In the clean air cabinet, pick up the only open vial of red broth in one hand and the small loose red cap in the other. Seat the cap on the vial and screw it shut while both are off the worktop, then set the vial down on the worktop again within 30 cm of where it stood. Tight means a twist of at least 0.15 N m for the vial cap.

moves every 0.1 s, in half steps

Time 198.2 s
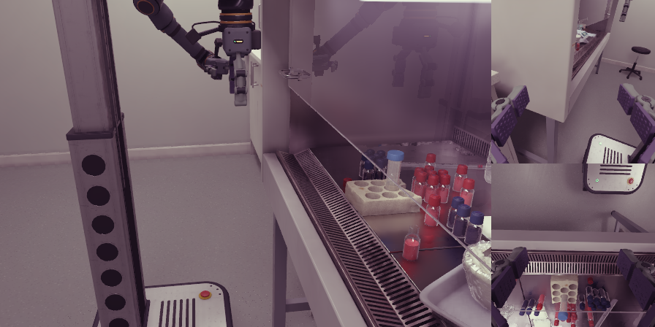C522 R494549464500600500488500599106e450464401 L484561617545508411412488455106e416498629

R498498499 L498498499
R498504499e500506500 L498504499
R498518499e500518500 L498518499e500518500
R498536499e493544502 L498536499e503538499
R498552499e466584512 L500550500e505552497
R500560500e446614524 L500558500e508558494
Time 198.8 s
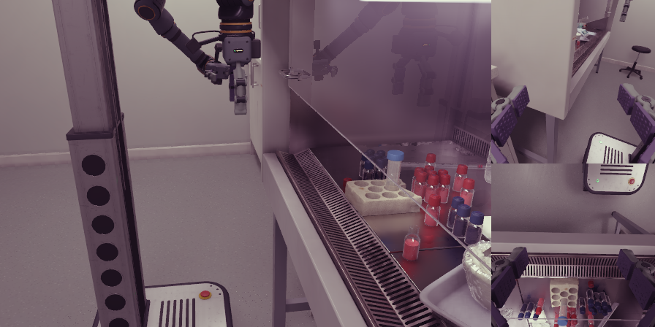C522 R494554463500600500488500599106e448471402 L485566617545508411412488455106e417504629

R498558499e455604521 L498558499e506558496
R498550499e487566506 L496550499e501552498
R498536499e552490477 L498536499e489540507
Re559466475
hold
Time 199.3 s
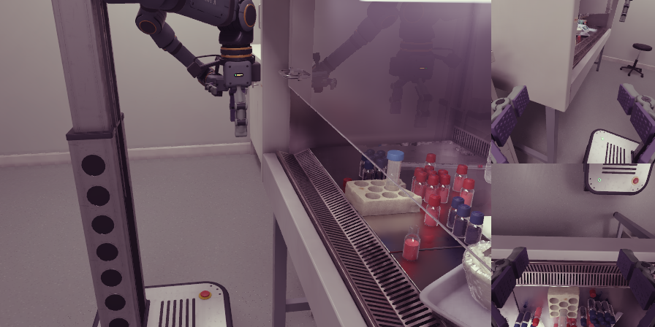C522 R494565463500600500488500599106e449481401 L484577617545508411412488455106e417514629

hold
R496500499 L496500499
hold
hold
R513512500507512498500 L501494484494504500500
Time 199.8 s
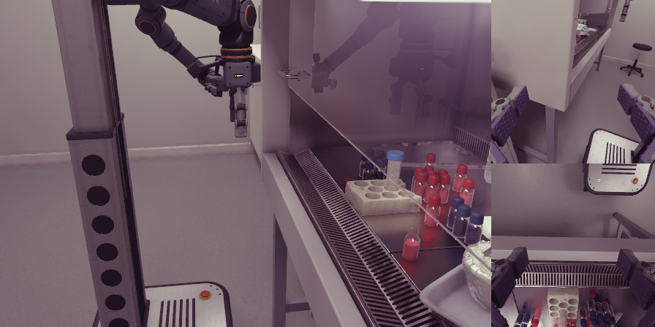C522 R494565463500600500488500599106e450480401 L484577617545508411412488455106e416514629

R532528500516528497493 L503490465488506498492
R558546498530550493500 L500496437477502492500
R578558492540568488488 L492508415469494485485
R591562486546582484500 L487524399465480480500
R595560479550588483493 L485536392467472479486
